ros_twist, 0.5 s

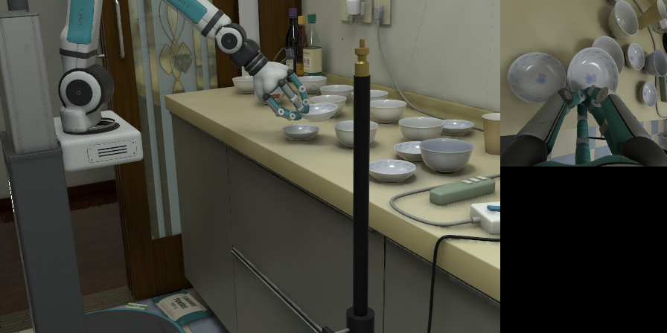R 540 -264 355, 59 -32 -74, -61 -78 -14, 1, tips 0 -4 145, 9 0 147, 1 5 148, -11 11 145, -14 -4 145. Base. Camera -219 -1626 695, 39 87 -30, 91 -42 -5

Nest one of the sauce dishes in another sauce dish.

twist: {linear: {x: 0.011, y: 0.020, z: -0.011}, angular: {x: -0.01, y: 0.01, z: 0.06}}
gripper: {position: 0.027}
thumb: {thumb_x: 0.000, thumb_y: 0.000, thumb_z: 0.000}
index: {index_x: 0.000, index_y: 0.000, index_z: 0.000}
middle: {middle_x: 0.000, middle_y: 0.000, middle_z: 0.000}
ring: {ring_x: 0.000, ring_y: 0.000, ring_z: 0.000}
little: {little_x: 0.000, little_y: 0.000, little_z: 0.000}
cmd_vel: {linear: {x: 0.000, y: 0.000}, angular: {z: 0.000}}
